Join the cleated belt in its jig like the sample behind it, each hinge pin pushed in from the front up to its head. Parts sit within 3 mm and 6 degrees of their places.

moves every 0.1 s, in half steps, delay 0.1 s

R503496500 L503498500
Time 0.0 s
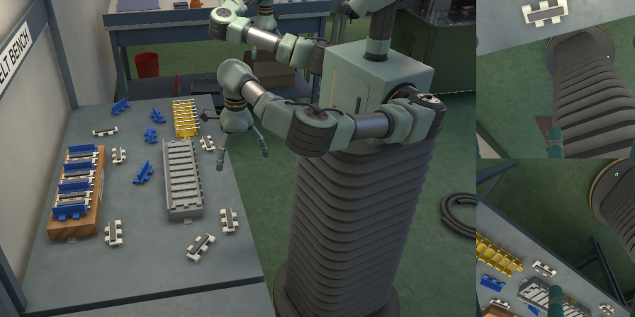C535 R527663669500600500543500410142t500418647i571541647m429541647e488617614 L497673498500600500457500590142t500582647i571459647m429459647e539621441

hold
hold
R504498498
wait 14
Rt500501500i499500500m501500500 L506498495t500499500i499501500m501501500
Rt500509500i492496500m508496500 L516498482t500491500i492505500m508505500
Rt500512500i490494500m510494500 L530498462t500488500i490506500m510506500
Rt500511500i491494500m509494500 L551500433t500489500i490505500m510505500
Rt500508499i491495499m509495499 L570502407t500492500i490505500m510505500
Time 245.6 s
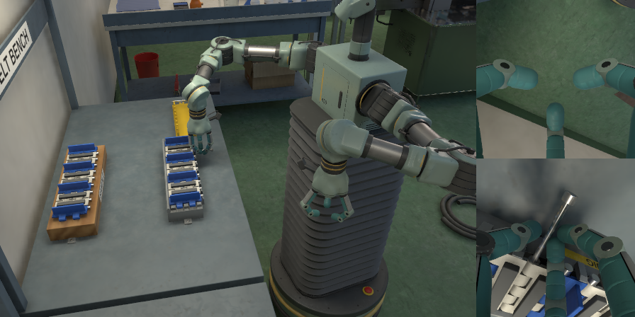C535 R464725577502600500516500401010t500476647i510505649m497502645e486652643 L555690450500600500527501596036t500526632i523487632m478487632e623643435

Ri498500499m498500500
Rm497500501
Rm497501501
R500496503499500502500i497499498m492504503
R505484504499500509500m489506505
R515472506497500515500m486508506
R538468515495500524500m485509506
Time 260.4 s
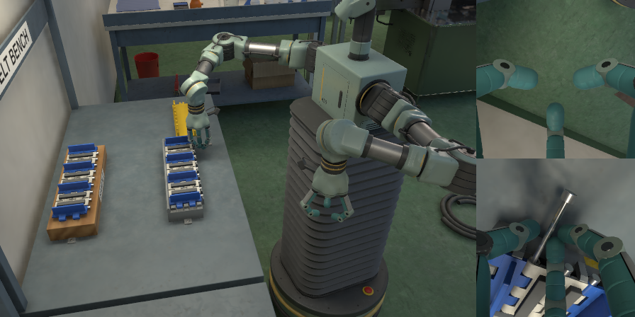C535 R462725586503600500515500401011t500474647i510505649m497501644e487651650 L555690450500600499527501596036t500526632i523487632m478487632e623643435

R509478504498500513500m485508506
R527470510496500522500i497499498m484509506
R552470520495498531500m486508504
R573478529495496534500m501500499
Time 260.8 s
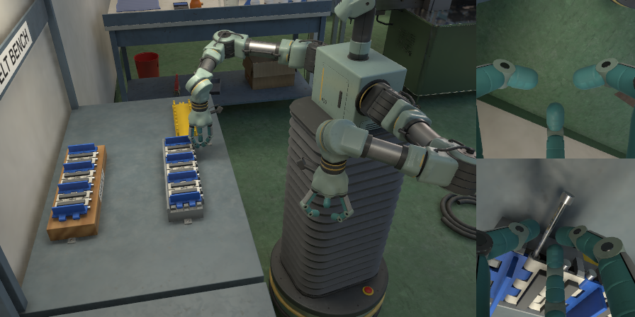C535 R465721587492600499515500401020t500474647i507504647m482509651e489649655 L555690450500600500527500596036t500526632i523487632m478487632e623643435

R584488534494496535500t500501500m509496497
R576500531495496534500m511494496
R559514521494498532500
R537526510495498524500
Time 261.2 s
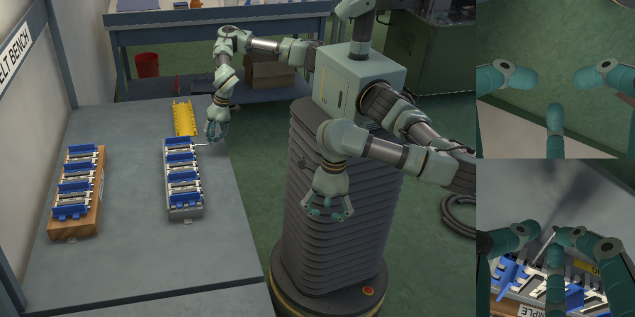C535 R477721592472596495517500402013t500475647i507504647m491505647e492649664 L555690451500600499527501596036t500526632i523487632m478487632e623643435

R519534504497500515500m502499499e498520496
R506530502
R496518499
R486506499
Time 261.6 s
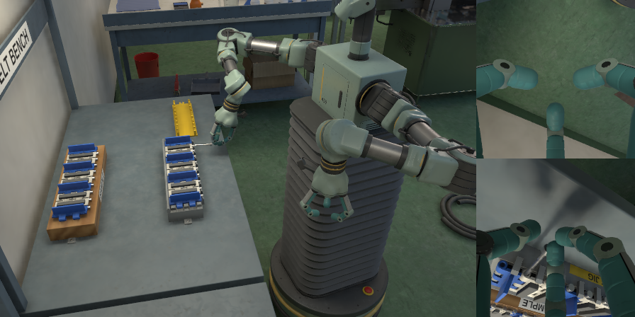C535 R479726592466594494517500402012t500475647i507504647m492504647e492652664 L555690450500600499527500596036t500526632i523487632m478487632e623643435

R475500497
R469498495
R463494493m499500501
R459492492m496500503
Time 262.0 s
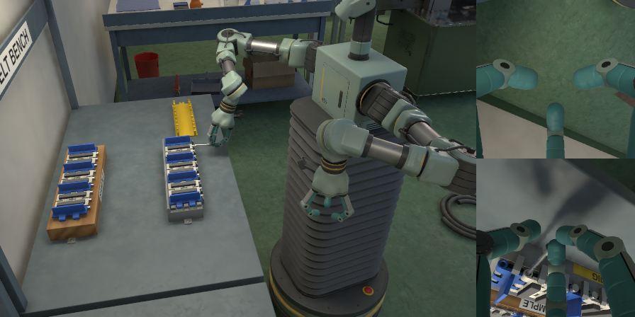C535 R475726592466594494518500402011t500475647i509504647m495504645e492652663 L555690451500600499527501596036t500526632i523487632m478487632e623643435

R450492491m494500503
R443494490m491501504
R433498491m489501505
R441498489m497501501e493498483
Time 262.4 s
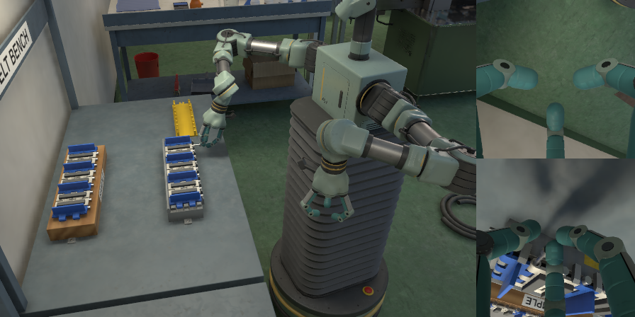C535 R465725589466594494517500402014t500475647i507504647m489504649e491652661 L555690450500600499527501596036t500526632i523487632m478487632e623643435

R453496493m503500498e492496480
R471496496m505500498
R481494499m502500499
Rm497500500
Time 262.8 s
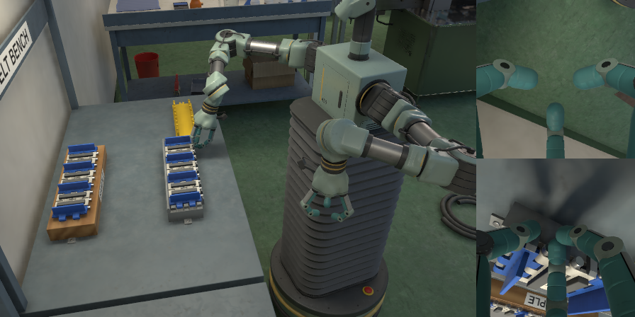C535 R460725588466594494518500402011t500475647i509504648m497504645e490651659 L555689450500600499527501596036t500526632i523487632m478487632e623643435

R493500503m493500502
Rm487499504
Rm481500507
Rm477499507
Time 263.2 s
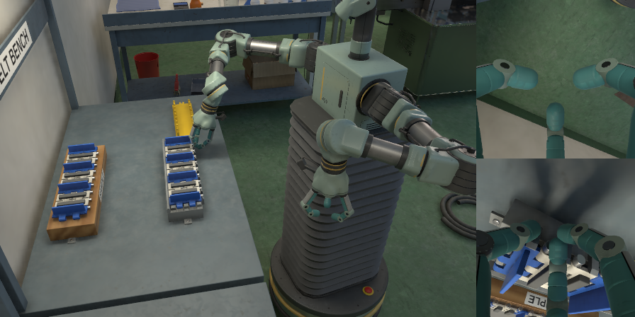C535 R459725588467594494518500402011t500475647i510504648m498504644e490651659 L555690450500600500527501596036t500526632i523487632m478487632e623643435

Rm475498507
R496500505t500504500i508506499m484507503
R509498509500500500500t500496500i516510499m474514502
R526494512501502496500t500486500i522514499m462520500
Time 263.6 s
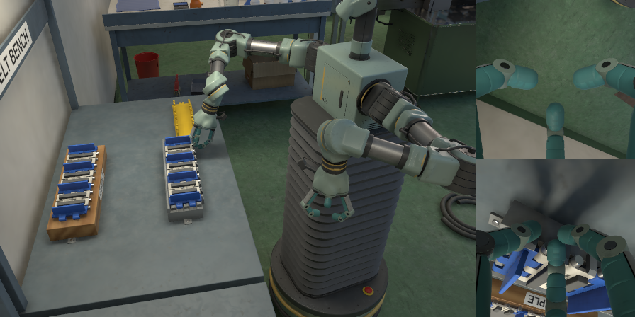C535 R460725588467594494518500402017t500477647i515508647m493506643e490651659 L555690450500600499527501596036t500526632i523487632m478487632e622643435

R542472513502500480500i518511500m459521501
R552444510505500466500m461519500
R559416508507500460500m471516499
R569402508507500463500m495503501
